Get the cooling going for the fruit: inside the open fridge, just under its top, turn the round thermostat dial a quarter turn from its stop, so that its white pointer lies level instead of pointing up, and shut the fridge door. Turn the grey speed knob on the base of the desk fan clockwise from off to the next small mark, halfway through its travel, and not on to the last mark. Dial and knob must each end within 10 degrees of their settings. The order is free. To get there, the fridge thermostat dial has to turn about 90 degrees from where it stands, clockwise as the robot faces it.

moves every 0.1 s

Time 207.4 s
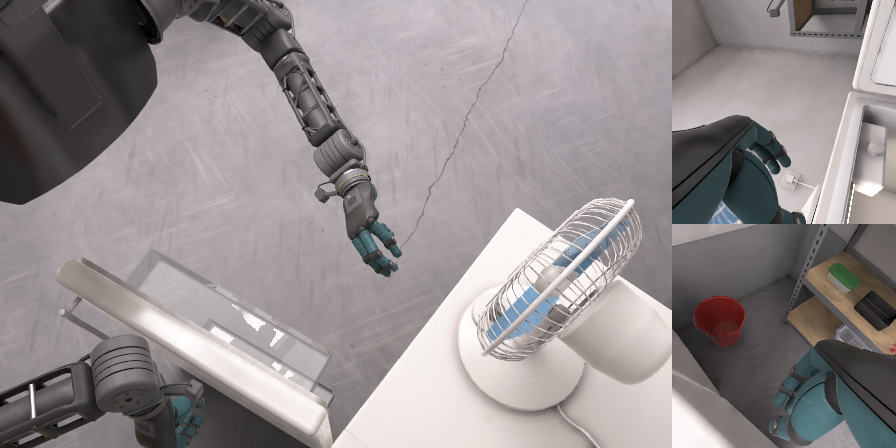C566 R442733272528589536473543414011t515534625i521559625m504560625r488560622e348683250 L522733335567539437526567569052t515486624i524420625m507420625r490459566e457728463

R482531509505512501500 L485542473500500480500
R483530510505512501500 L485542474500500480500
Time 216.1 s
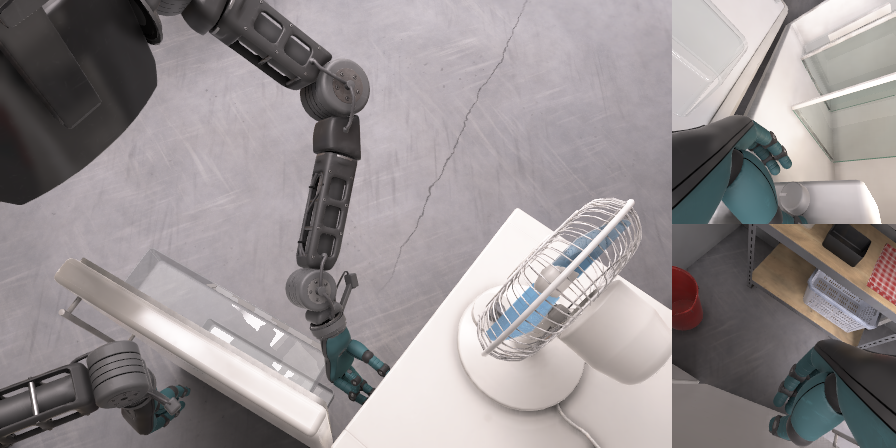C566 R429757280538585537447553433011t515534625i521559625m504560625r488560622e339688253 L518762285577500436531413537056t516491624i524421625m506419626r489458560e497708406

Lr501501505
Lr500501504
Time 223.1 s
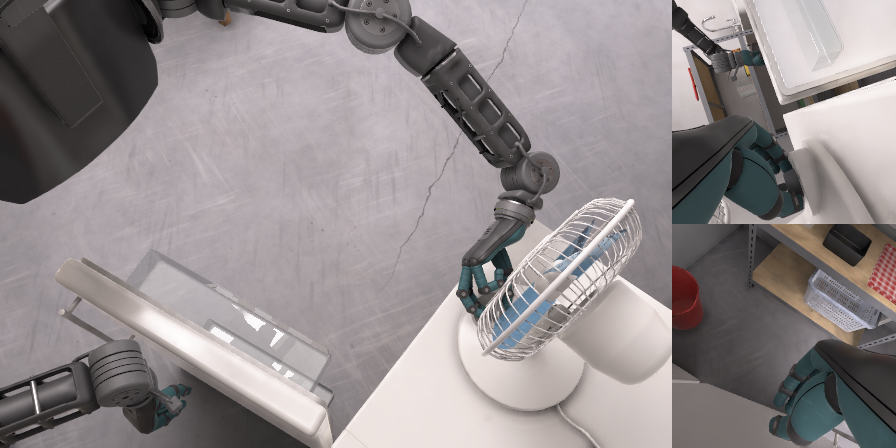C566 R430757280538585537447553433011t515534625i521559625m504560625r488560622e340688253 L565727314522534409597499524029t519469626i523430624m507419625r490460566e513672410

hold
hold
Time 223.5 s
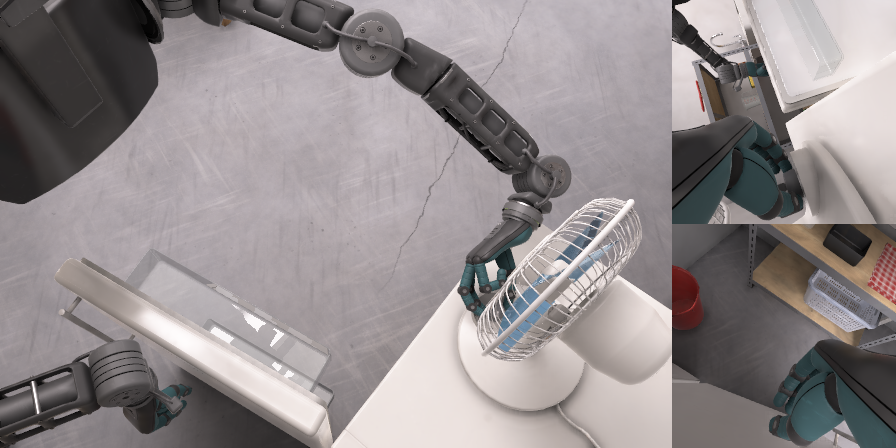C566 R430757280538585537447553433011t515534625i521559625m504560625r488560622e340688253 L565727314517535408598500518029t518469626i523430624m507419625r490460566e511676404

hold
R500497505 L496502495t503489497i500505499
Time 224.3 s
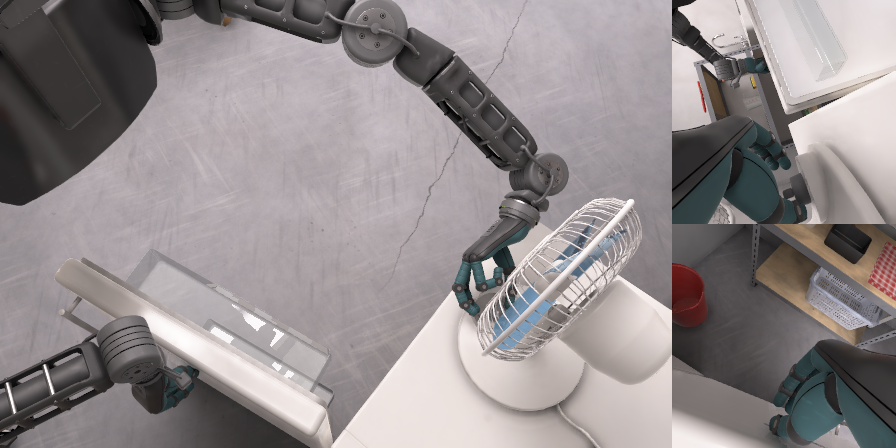C566 R433755289538585536449552432007t516538623i521559625m504560625r488560622e346693254 L563724316517535408598500518053t518482626i523420625m507410625r490460566e513672410

R518501538494492494500 L495476538t497519498i501490500m500492500
R523502543493491493500t497491502 L495473542t498503500m500503500
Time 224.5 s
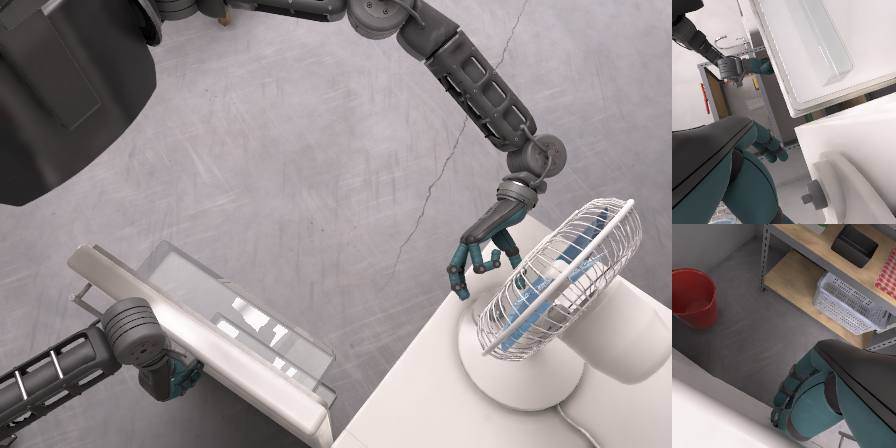C566 R436755294540585534454551427003t518542623i521559625m504560625r488560622e350696255 L562720322517534408598500518082t516502623i523409625m507401625r490460566e515666421

R527502544493491493500t496489502 L494474542500501500500m500508500
R529501540492492494500t496487502 L494477535t500496500m500507500
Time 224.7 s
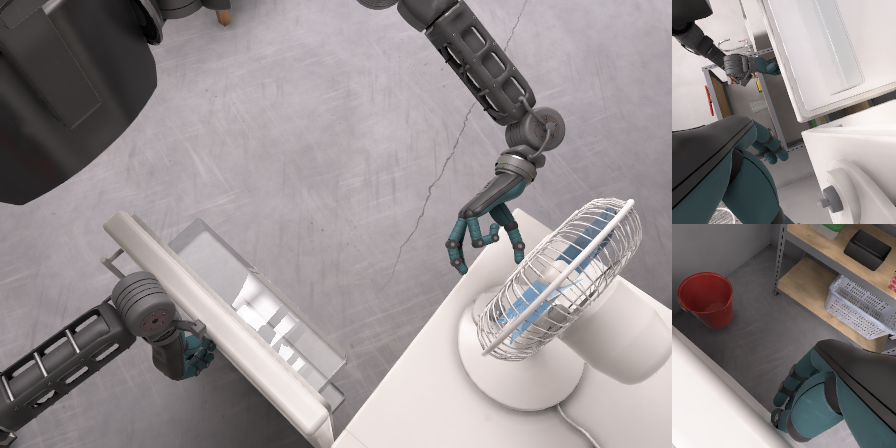C566 R441755303542585532461549422004t516541623i521559625m504560625r488560622e357700257 L560714331517534408598500518077t515500624i524410625m507405625r490460566e515661431

R531500535492492494500t497487503 L496482525t500498500
R534500531491491494500t498490502e549505511 L498489513
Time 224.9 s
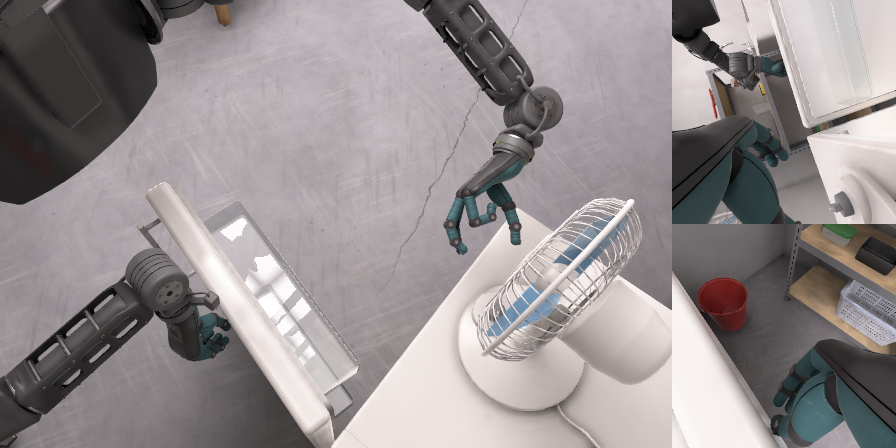C566 R447755310543585530467546417010t514534624i521559625m504560625r488560622e366704260 L559711337517534408598500518074t515498624i524410625m507408625r490460566e514658437

R536500528491491494500t499492502e553493508
R538500525491492495500e555484507 L500500500
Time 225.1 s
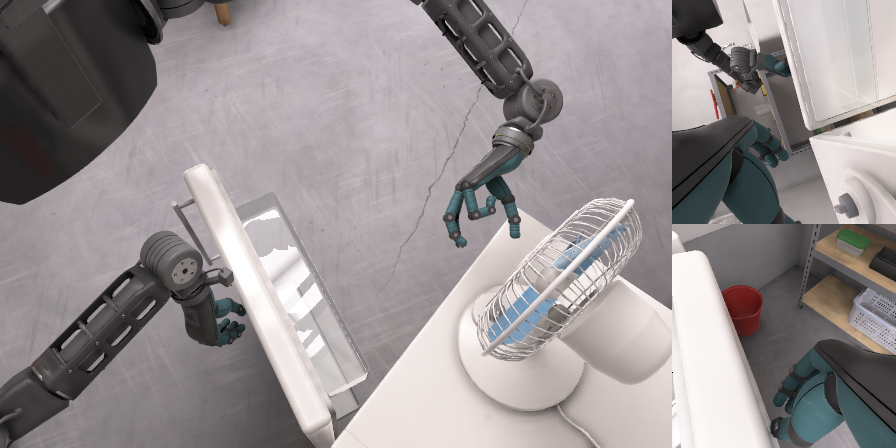C566 R454755315545585527475541413012t513533624i521559625m504560625r488560622e377703261 L559710338516534408598500517074t515498624i524410625m507409625r490460566e514657439

R539500522492492495500e554480510
R540500520492491495500t502495501e552475511
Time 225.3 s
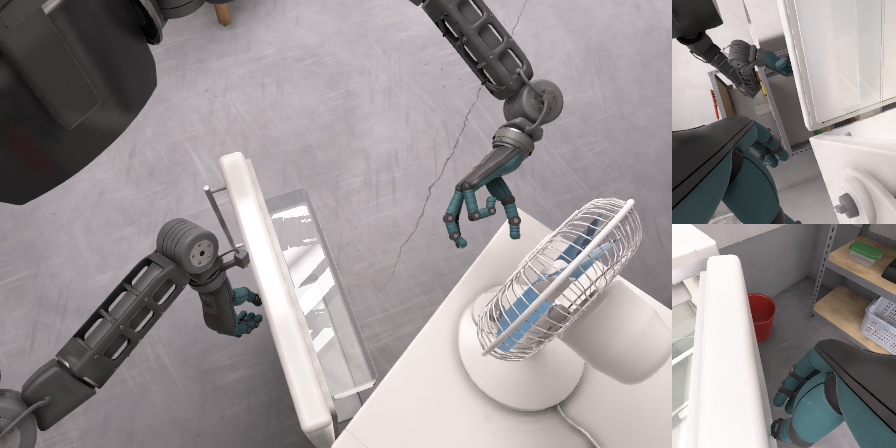C566 R462755319547585525481537409013t512532625i521559625m504560625r488560622e388699263 L559710338516534407598500517074t515498624i524410625m507409625r490460566e514657439

R541500516491491495500t503496501e546480515
R543500512491492496500t504497501e541483518
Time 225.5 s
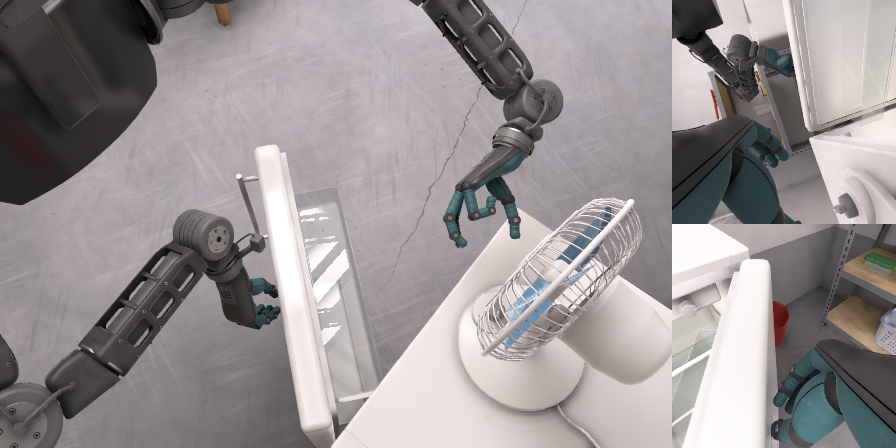C566 R470755323548585522488531406014t512531625i521559625m504560625r488560622e397694266 L559710338516534407598500517074t515498624i524410625m507409625r490460566e514658439

R543500510491492496500t505498501e538482519
R543500507491492496500t503500500e533483519
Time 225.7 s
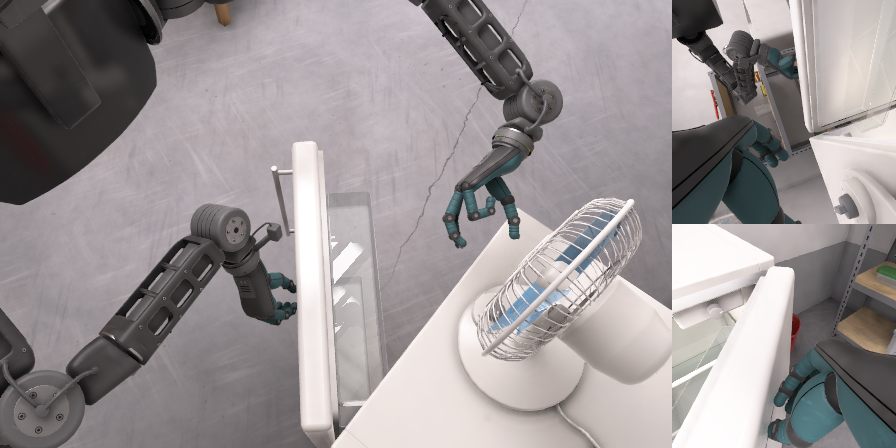C566 R478755325549585519494526403016t515529626i521560625m504560625r488560622e405691270 L559710338516534407598501517073t515498624i524410625m507409625r490460566e514658438

R542500504490492496500t500504499
R540500501490492496500t499505499
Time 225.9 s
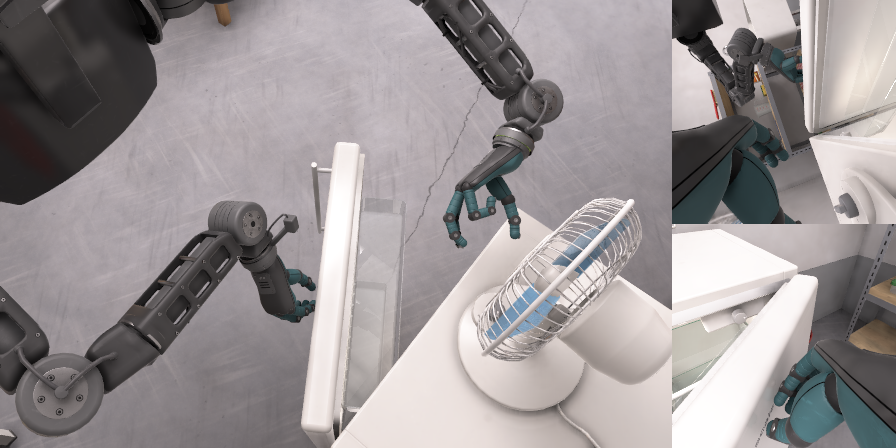C566 R487755326550585516500519402015t516530625i521560625m504560625r488560622e411688274 L559710338516534407598500517073t515498624i524410625m507409625r490460566e514657438

R538500498491491497500
R534499496491492498500
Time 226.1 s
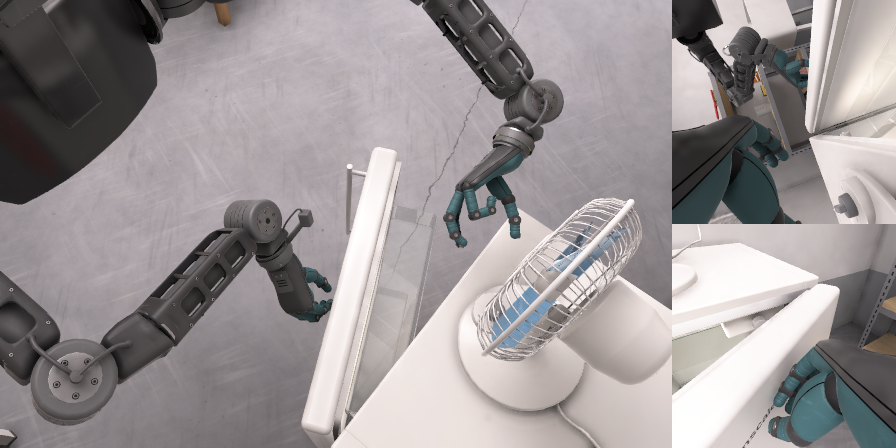C566 R494755325551585514506512401011t515533625i521559625m504560625r488560622e414687277 L559710338516534407598500517073t515498624i524410625m507409625r490460566e514657438

R531499495492493498500
R528500495493494498500i501501501
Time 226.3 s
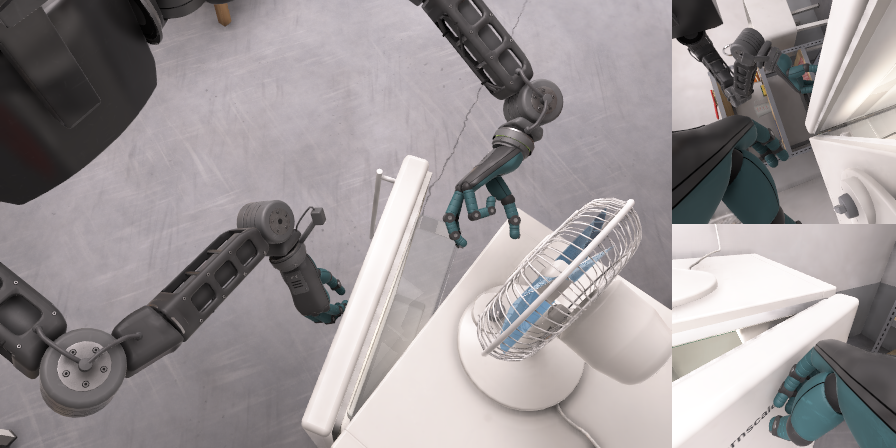C566 R499755325551585512510507401011t515534625i521558625m504560625r488560622e417686280 L559710338516534407598500517073t515498624i524410625m507409625r490460566e514657438

R524500494493494498500
R520500494494495498500
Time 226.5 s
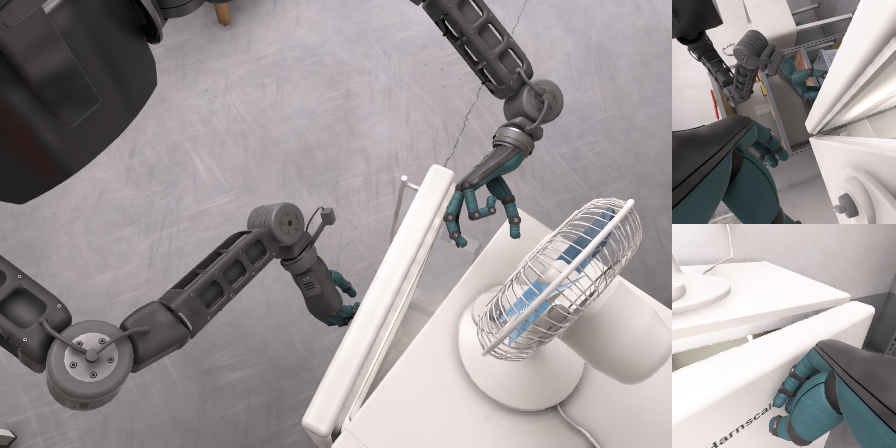C566 R506755323552585509515501401011t515534625i521559625m504560625r488560622e419685282 L559710338516534407598500517073t515498624i524410625m507409625r490460566e514657438

R517500495495495499500
R514500495496496499500i500501500
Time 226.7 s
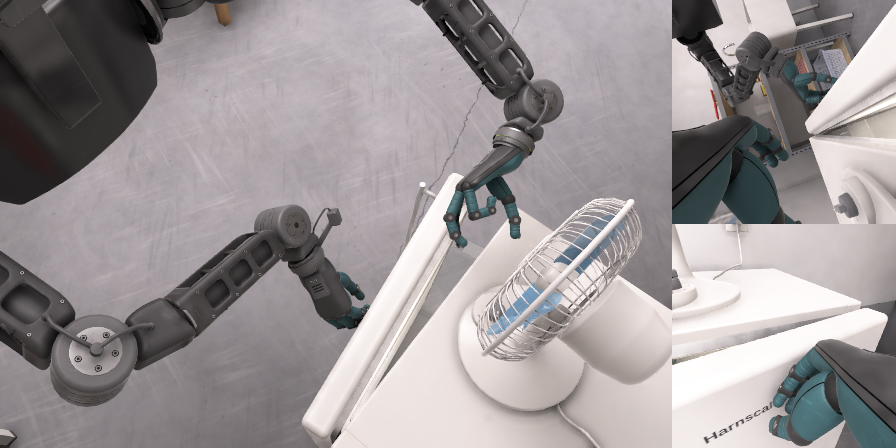C566 R509755322552585508519497402011t515534625i521559626m504560625r488560622e420684283 L559710338516534407598500517073t515498624i524410625m507409625r490460566e514657438

R511500496496497499500
R509500496497498499500i500502500
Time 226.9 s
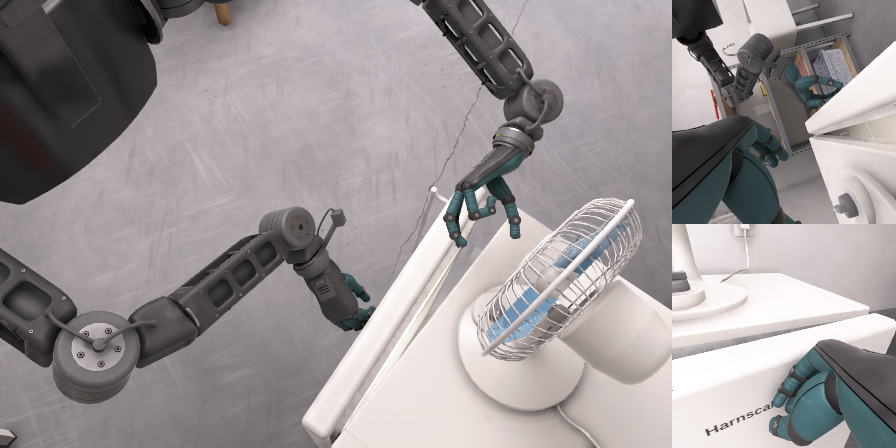C566 R512755321553585507521495402011t515534625i521558625m504560625r488560622e421684284 L559710338516534407598500517073t515498624i524410625m507409625r490460566e514657438

R508500496497498500500
hold
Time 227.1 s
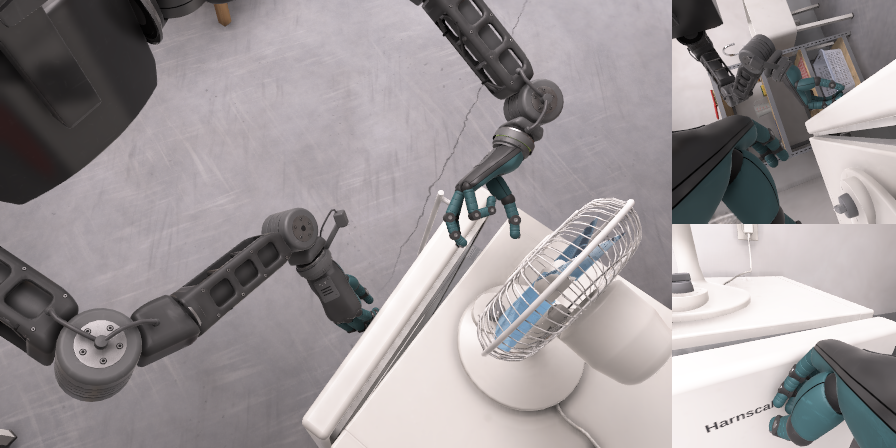C566 R513755321553585506522493403010t515534625i521558625m504560625r488560622e422683285 L559710338516534407598500517073t515498624i524410625m507409625r490460566e514657438

Ri500503501
hold
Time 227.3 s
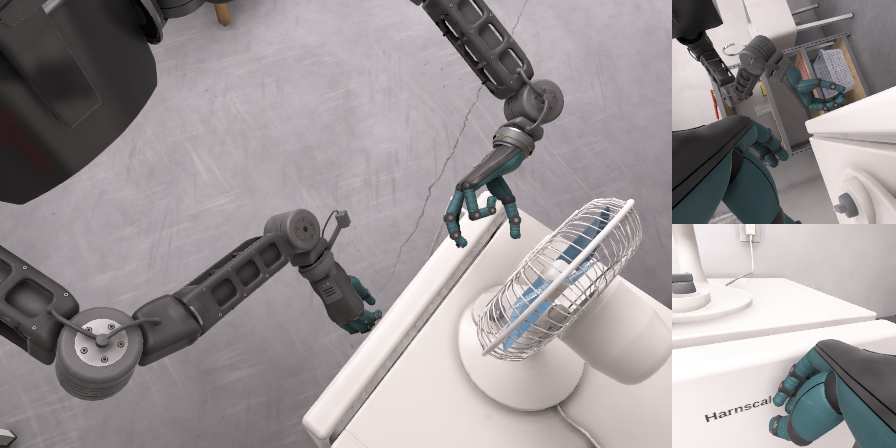C566 R514755320553585505523492403012t515534625i521560626m504560625r488560622e422683285 L559710338516534407598500517073t515498624i524410625m507409625r490460566e514657438

Ri500499500
hold
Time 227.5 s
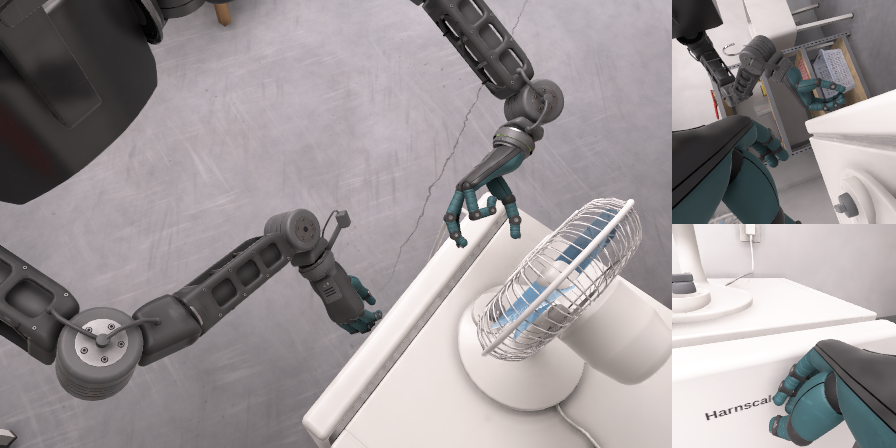C566 R514755320553585505523492403012t515534625i521561626m504560625r488560622e422683285 L559710338516534407598500517073t515498624i524410625m507409625r490460566e514657438

hold
hold
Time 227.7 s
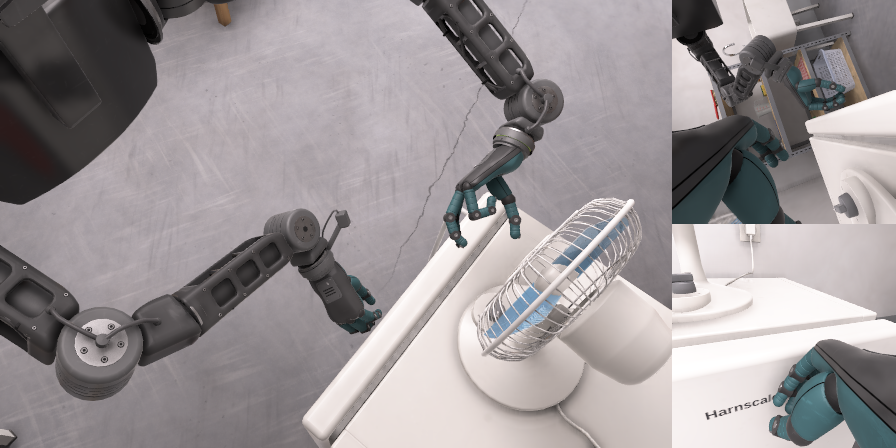C566 R514755320553585505523492403011t515534625i521560626m504560625r488560622e422683285 L559710338516534407598500517073t515498624i524410625m507409625r490460566e514658438

R479493502t500491500i500509500m500509500r500509500
R459485503t500479500i500520500m500516500r500519500
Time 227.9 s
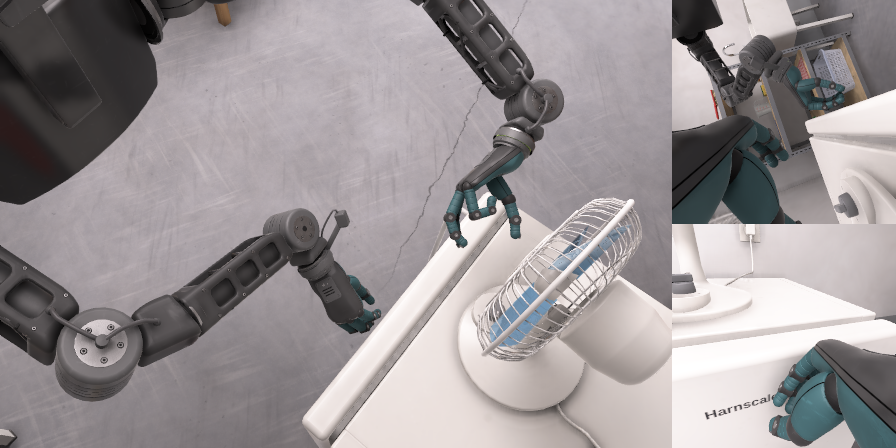C566 R511754321553585505523492403014t515532625i521561626m504561625r487562622e421683283 L559710338516534407598500517073t515498624i524410625m507409625r490460566e514658438

R446481503t500471500i500528500m500529500r500526500
R449483502i500523499
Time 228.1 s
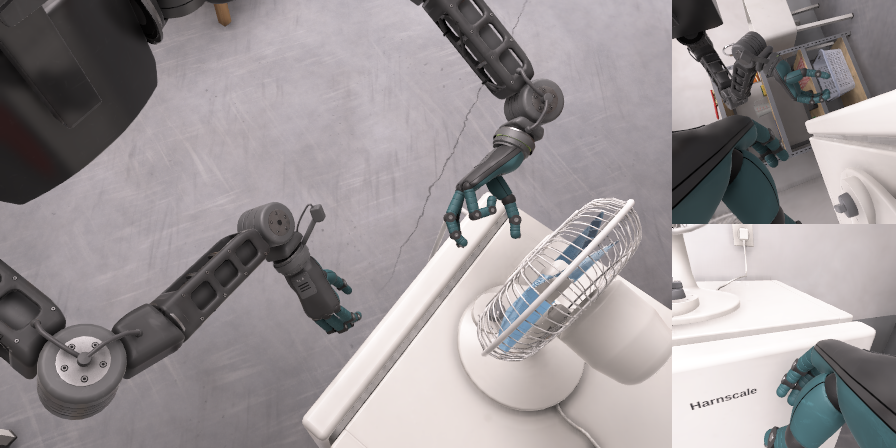C566 R503751321553585505523492403036t515521625i521573626m504571625r487573622e417680277 L559710338516534407598500517073t515498624i524410625m507409625r490460566e514657438

R468489502r500513499
R487496501i500505500r500507499
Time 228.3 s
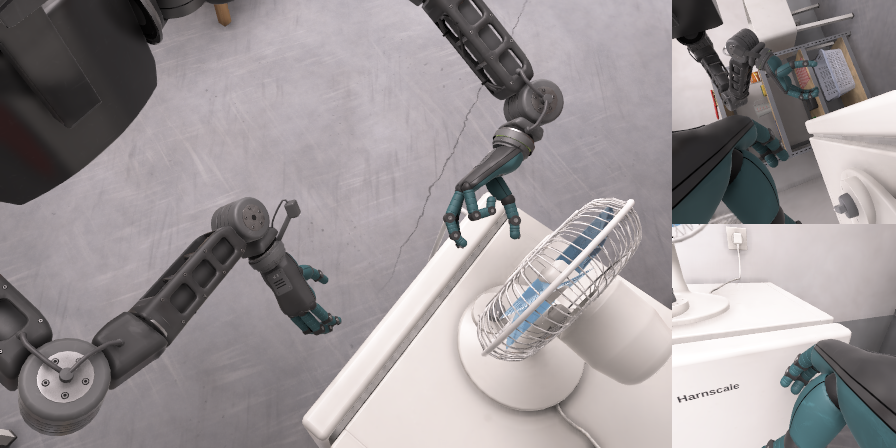C566 R493748322553585505523492403068t515506625i521588625m504588625r487586622e414679274 L559710338516534407599500517073t515498624i524410625m507409625r490460566e514658438

hold
Rt500499500
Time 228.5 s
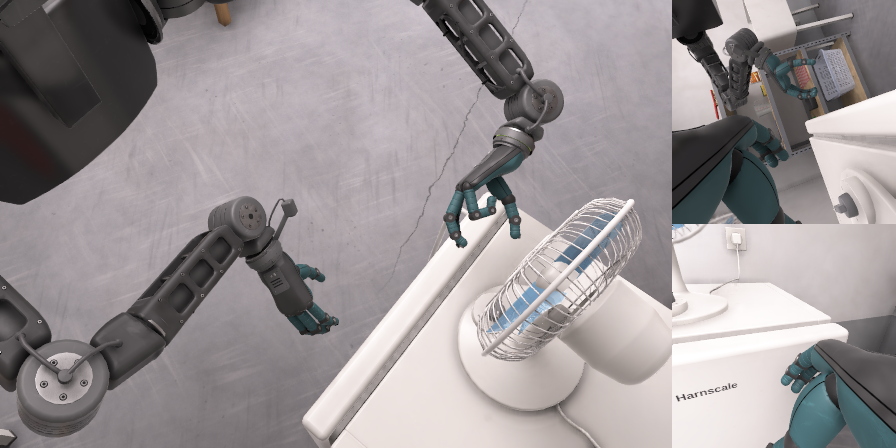C566 R492748322553585505523492403072t515503625i521591626m504590625r487591621e414679274 L559710338516534407598500517073t515498624i524410625m507409625r490460566e514658438

hold
hold
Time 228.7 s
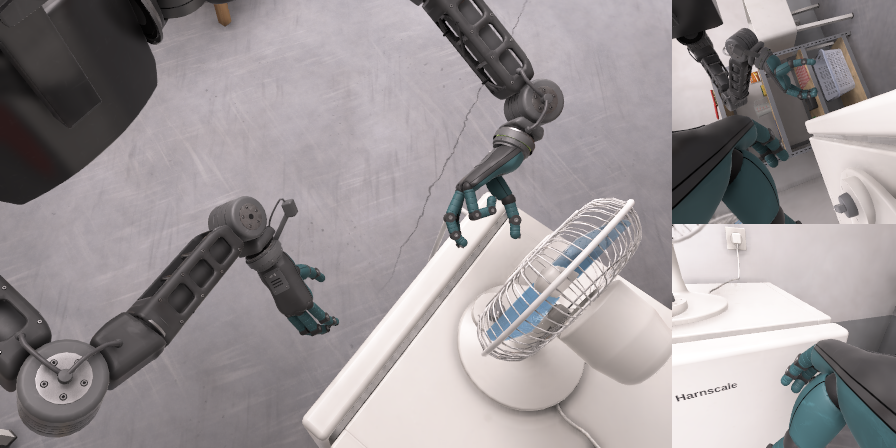C566 R492748322553585505523492403073t515503625i521591626m504590625r487591621e414679274 L559710338516534407598500517073t515498624i524410625m507409625r490460566e514658438

hold
hold
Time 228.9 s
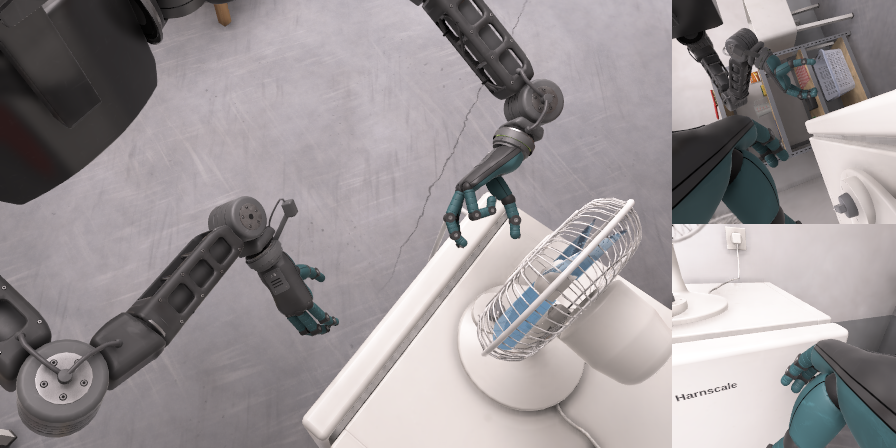C566 R492748322553585505523492403073t515503625i521591626m504590625r487591621e414679274 L559710338516534407598500517073t515498624i524410625m507409625r490460566e514658438

hold
hold
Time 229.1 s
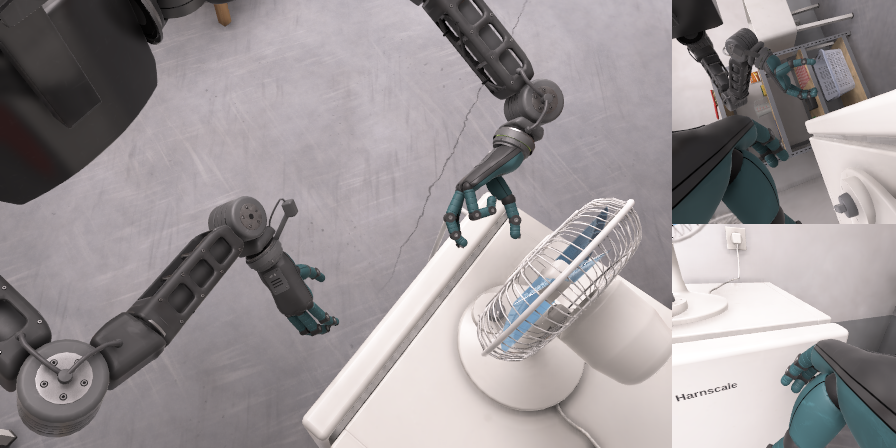C566 R492748322553585505523492403073t515503625i521591626m504590625r487591621e414679274 L559710338516534407598500517073t515498624i524410625m507409625r490460566e514657438

hold
hold
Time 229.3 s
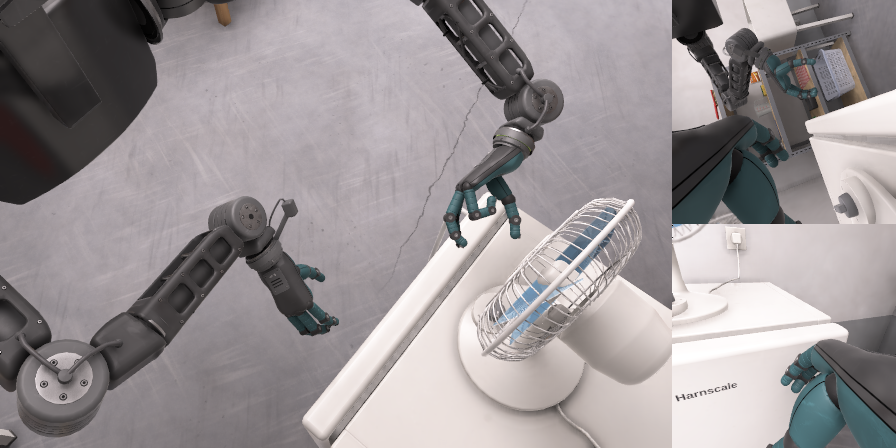C566 R492748322553585505523492403073t515503625i521591626m504590625r487591621e414679274 L559710338516534407598500517073t515498624i524410625m507409625r490460566e514657438

hold
hold
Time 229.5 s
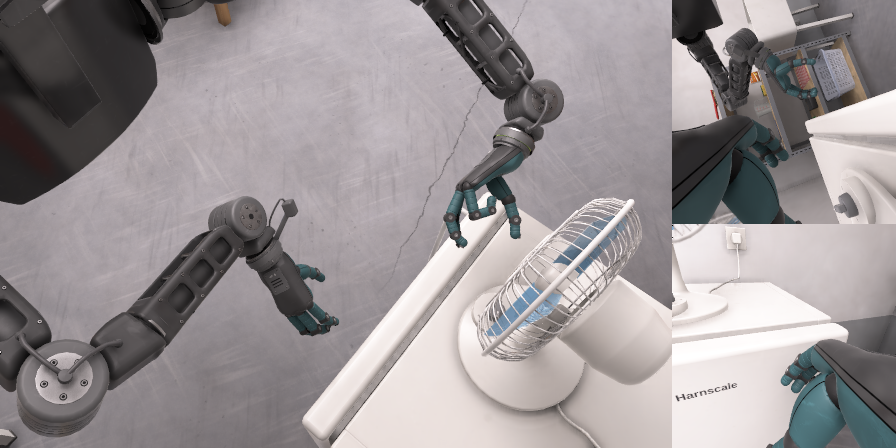C566 R492748322553585505523492403073t515503625i521591626m504590625r487591621e414679274 L559710338516534407598500517073t515498624i524410625m507409625r490460566e514657438

hold
hold
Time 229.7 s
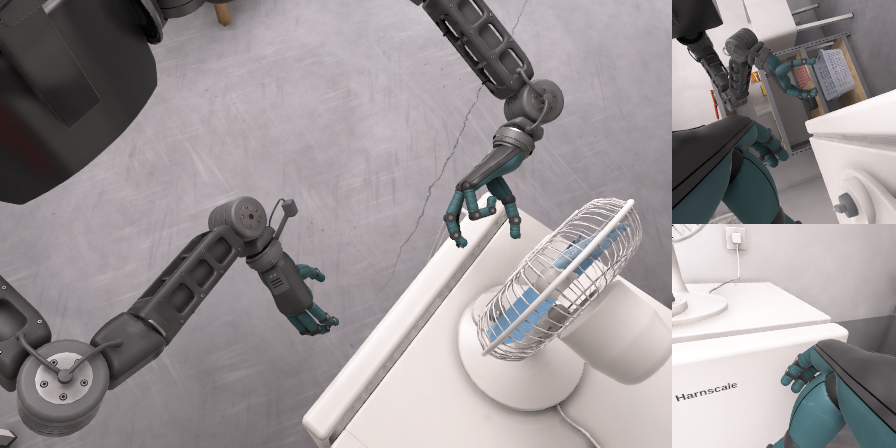C566 R492748322553585505523492403073t515503625i521591626m504590625r487591621e414679274 L559710338516534407598500517073t515498624i524410625m507409625r490460566e514657438

hold
hold
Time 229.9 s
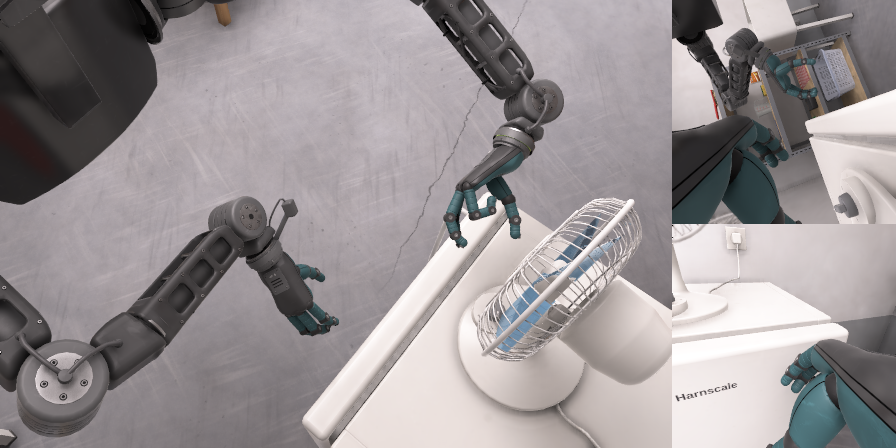C566 R492748322553585505523492403073t515503625i521591626m504590625r487591621e414679274 L559710338516534407598500517073t515498624i524410625m507409625r490460566e514657438

hold
hold
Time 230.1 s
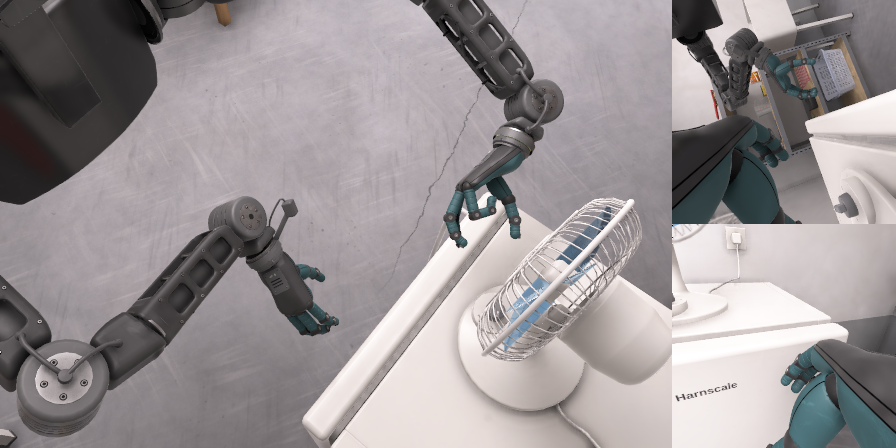C566 R492748322553585505523492403073t515503625i521591626m504590625r487591621e414679274 L559710338516534407598500517073t515498624i524410625m507409625r490460566e514658438

hold
hold
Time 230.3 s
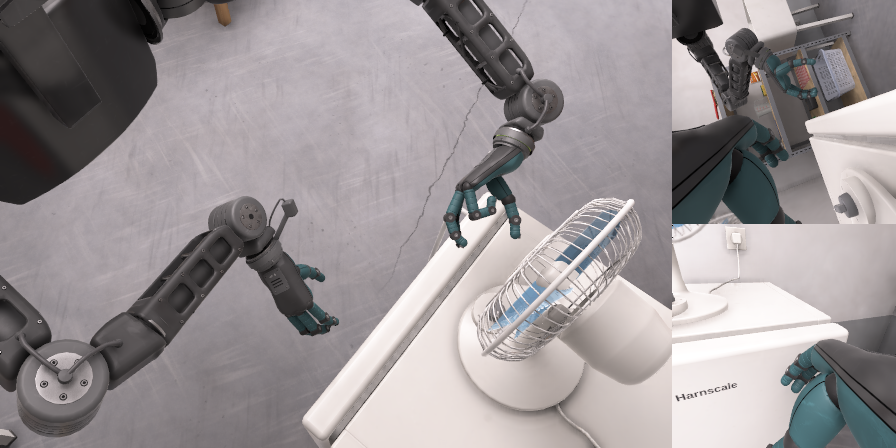C566 R492748322553585505523492403073t515503625i521591626m504590625r487591621e414679274 L559710338516534407598500517073t515498624i524410625m507409625r490460566e514658438

hold
hold
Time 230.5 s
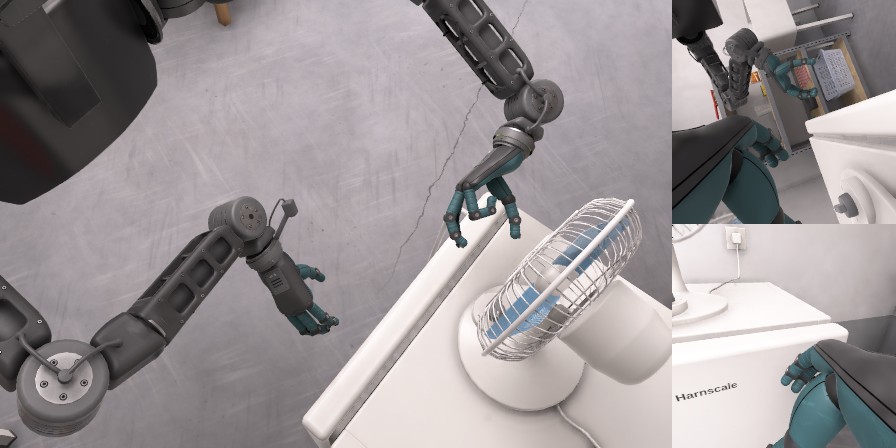C566 R492748322553585505523492403073t515503625i521591626m504590625r487591621e414679274 L559710338516534407598500517073t515498624i524410625m507409625r490460566e514658438

hold
hold
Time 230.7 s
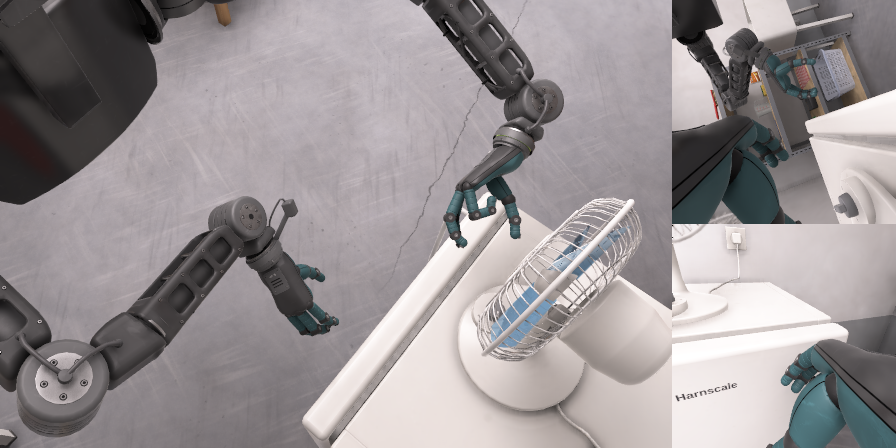C566 R492748322553585505523492403073t515503625i521591626m504590625r487591621e414679274 L559710338516534407598500517073t515498624i524410625m507409625r490460566e514658438

hold
hold
